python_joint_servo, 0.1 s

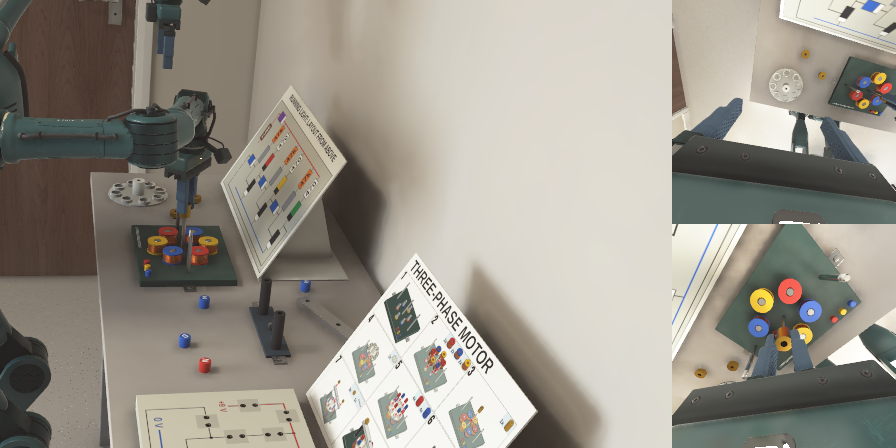R joints 95 12 -98 85 95 -83 108, 465 7 120, 0 0 -100, -58 -81 0, 20. L joints 143 54 -127 89 118 -98 28, 448 348 332, 0 0 -100, 0 -100 0, 110. Torso joints 344. Base. Camera 188 -1735 896, 30 86 -41, 95 -27 13
right.servo_j([1.650, 0.203, -1.710, 1.482, 1.659, -1.455, 1.892])
right.gripper.move(0.020)
left.servo_j([2.489, 0.940, -2.224, 1.561, 2.063, -1.717, 0.485])
left.gripper.move(0.110)
torso.move(0.344)
base.move(0.000, 0.000, 0.000)

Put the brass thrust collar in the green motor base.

right.servo_j([1.641, 0.203, -1.715, 1.483, 1.650, -1.447, 1.893])
right.gripper.move(0.000)
